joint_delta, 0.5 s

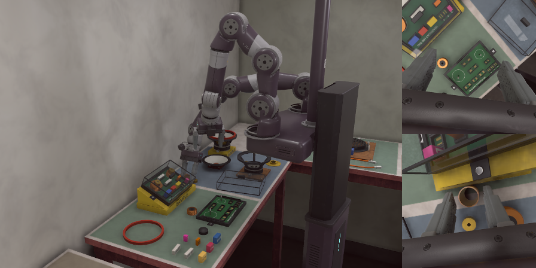R joints -24 84 5 61 46 33 65, 491 99 48, -7 40 -91, 99 16 0, 43. L joints 18 -3 37 136 92 18 28, 303 197 281, 27 -24 -93, -68 -73 -1, 94. Torso joints 916. Base. Camera -565 1387 828, 57 -75 -32, -80 -60 -2

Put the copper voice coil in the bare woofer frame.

R500504500496500500499483 B500500500
